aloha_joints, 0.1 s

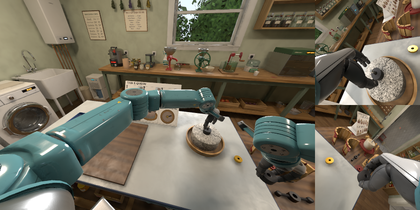R joints 114 25 -114 111 80 -101 146, 459 -178 178, 0 0 -100, 43 -90 0, 33, tips 15 22 124, 24 70 125, 6 71 125. L joints 90 13 -89 64 -116 56 -141, 643 30 147, 0 0 -100, -94 34 0, 57, tips 15 -11 125, 24 -83 126, 6 -83 125. Torso joints 347. Base. Head 32 34. Camera 130 47 562, 70 44 -56, 53 -85 0
[1.572, 0.222, -1.561, 1.115, -2.031, 0.984, -2.465, 0.59, 0.015, -0.011, 0.125, 0.024, -0.083, 0.126, 0.006, -0.083, 0.125, 1.984, 0.441, -1.984, 1.935, 1.391, -1.758, 2.554, 0.35, 0.015, 0.022, 0.124, 0.024, 0.070, 0.125, 0.006, 0.071, 0.125, 0.347, 0.000, 0.000, 0.000, 0.557, 0.592]

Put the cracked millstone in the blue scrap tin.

[1.527, 0.200, -1.578, 1.066, -2.055, 0.932, -2.471, 0.52, 0.015, -0.014, 0.125, 0.024, -0.082, 0.126, 0.006, -0.081, 0.125, 1.986, 0.440, -1.983, 1.937, 1.392, -1.762, 2.555, 0.19, 0.018, 0.054, 0.113, 0.022, 0.054, 0.120, 0.005, 0.055, 0.119, 0.347, 0.000, 0.000, 0.000, 0.557, 0.592]
